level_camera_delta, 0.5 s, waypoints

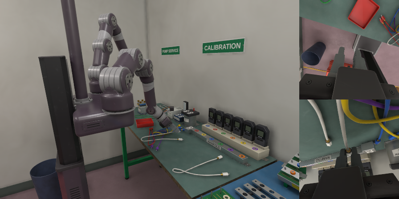R 152 480 1035, 70 71 6, -8 0 100, 13. L -167 227 1277, 1 100 0, 51 0 -86, 23. Base. Camera 533, -1 25 97, 100 5 0

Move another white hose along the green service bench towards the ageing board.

R433315476500482500487 L500500500
